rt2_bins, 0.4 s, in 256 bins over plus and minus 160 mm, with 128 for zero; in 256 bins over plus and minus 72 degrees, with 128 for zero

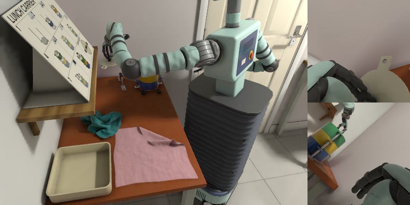R 302 -173 42, 59 41 -70, 58 39 72, 22, tips 13 22 105, 18 56 106, 4 56 105. L 592 318 224, 1 0 -100, -99 11 -1, 15, tips 13 -24 104, 18 -51 105, 3 -52 106. Base. Camera -336 1055 753, 51 -63 -59, -77 -63 1

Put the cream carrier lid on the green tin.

0 128 128 128 128 128 128 187 128 128 128 128 128 128 128 128 128 81 91 136 128 127 100 253 128 128 128 128 128 128 128 128 128 128 128 128
